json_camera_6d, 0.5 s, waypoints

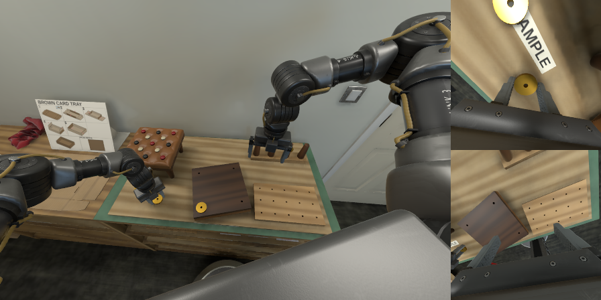R 153 25 589, 0 66 75, 98 17 -14, 110. L -328 234 752, 0 66 75, 77 -48 42, 46. Base. Head -16 49. Camera 744, 0 -66 -75
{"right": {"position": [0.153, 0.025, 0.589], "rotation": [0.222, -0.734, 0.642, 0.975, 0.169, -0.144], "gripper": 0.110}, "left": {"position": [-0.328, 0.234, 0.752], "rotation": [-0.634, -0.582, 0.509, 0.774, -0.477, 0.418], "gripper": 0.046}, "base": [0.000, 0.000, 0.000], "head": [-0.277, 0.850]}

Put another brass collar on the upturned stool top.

{"right": {"position": [0.153, 0.025, 0.589], "rotation": [0.222, -0.734, 0.642, 0.975, 0.169, -0.144], "gripper": 0.110}, "left": {"position": [-0.310, 0.205, 0.730], "rotation": [-0.650, -0.571, 0.501, 0.760, -0.488, 0.429], "gripper": 0.035}, "base": [0.000, 0.000, 0.000], "head": [-0.276, 0.850]}
